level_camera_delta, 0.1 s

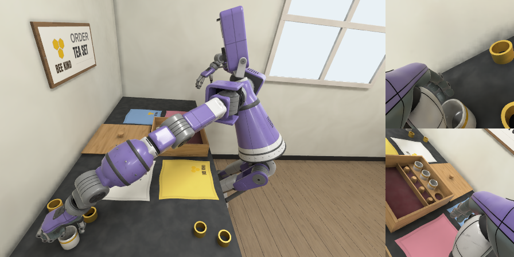R 129 366 1291, 0 100 0, -86 0 -51, 96, tips 15 -12 123, 21 106 124, 4 106 125, -13 107 122. L -340 596 328, 0 100 0, 95 0 30, 65, tips 15 -7 125, 24 -87 125, 6 -87 125, -10 -40 66. Base. Camera 648, 5 49 87, 100 -10 0

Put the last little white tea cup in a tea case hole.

Rt500500500i500500500m500500500r500500500 L500500500500500500490t500495500i500505500m500505500r500500500 B500500500
